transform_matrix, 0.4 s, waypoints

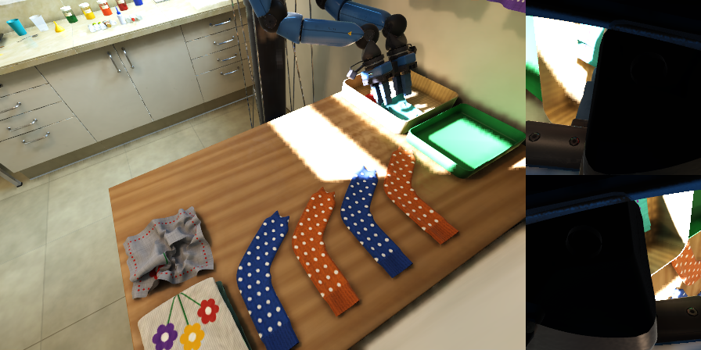R 482 168 52, 59 9 -81, 80 5 59, 22. L 478 262 52, 59 -3 -81, -81 -5 -59, 22. Base. Camera 1007 -506 601, -60 21 -77, 42 90 -8
right matrix: -0.092 0.805 0.586 0.482 0.995 0.048 0.091 0.168 0.045 0.591 -0.805 0.052; gripper: 0.022
left matrix: 0.021 -0.808 0.589 0.478 -0.999 -0.045 -0.026 0.262 0.048 -0.588 -0.807 0.052; gripper: 0.022
base: 0.000 0.000 0.000

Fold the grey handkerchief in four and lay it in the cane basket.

right matrix: -0.092 0.805 0.586 0.482 0.995 0.048 0.090 0.168 0.044 0.591 -0.806 0.054
left matrix: 0.021 -0.807 0.591 0.477 -0.999 -0.045 -0.026 0.261 0.047 -0.589 -0.807 0.054
